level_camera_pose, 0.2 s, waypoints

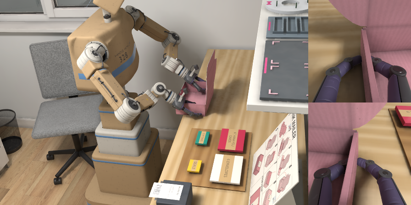R 106 1123 1666, 81 56 -18, -23 2 -97, 1, tips 0 -17 145, 0 0 145. L 177 1122 1893, 77 55 -32, -36 -3 -93, 2, tips 0 17 144, 0 -1 144. Base. Camera 1140, -6 53 85, 99 11 0
R526781666581556482477502403001t500500500i500500500 L544780723577555468464497407002t500500500i500500500 B500500500

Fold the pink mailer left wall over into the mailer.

R526781658580556478472502404000t500512495i500480488 L546780714576554465460498408000t500494498i500514492
